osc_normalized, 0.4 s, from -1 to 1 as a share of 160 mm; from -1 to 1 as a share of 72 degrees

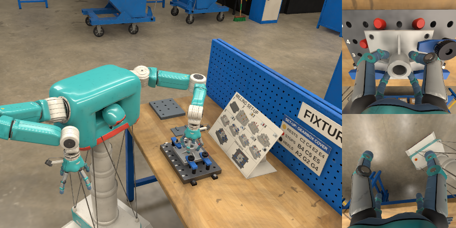R 289 -360 166, -1 0 -100, -17 98 0, 126, tips 0 -73 123, 72 0 123, 0 72 123, -72 0 123. L 454 227 91, 0 0 -100, 95 32 0, 58, tips 0 35 123, 36 0 123, 0 -36 123, -36 0 123. Base. Camera 1128 -865 1079, -51 68 -53, 77 63 6

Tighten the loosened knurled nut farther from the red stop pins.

[0.000, 0.000, 0.000, 0.000, 0.000, 0.000, -1.00, 0.000, 0.000, 0.000, 0.000, 0.000, 0.000, 0.000, 0.000, 0.000, 0.000, 0.000, 0.000, 0.022, -0.032, 0.150, 0.000, 0.001, 0.104, 0.08, 0.000, 0.000, 0.000, 0.000, 0.000, 0.000, 0.000, 0.000, 0.000, 0.000, 0.000, 0.000, 0.000, 0.000, 0.000]
